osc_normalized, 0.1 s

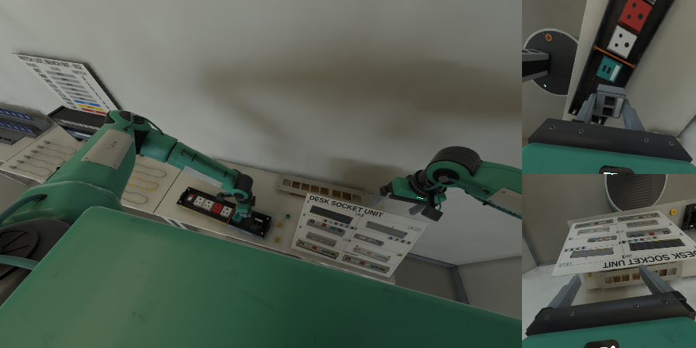R 449 -333 343, -1 0 -100, 0 100 0, 110. L 420 161 108, 0 0 -100, 99 14 0, 47. Base. Head 14 55. Camera 125 16 856, 55 14 -82, 24 -97 0

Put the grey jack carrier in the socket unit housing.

[0.000, 0.000, 0.000, 0.000, 0.000, 0.000, -1.00, -0.035, -0.013, -0.031, -0.003, 0.011, -0.118, 0.32, 0.000, 0.000, 0.000, 0.000, 0.000]
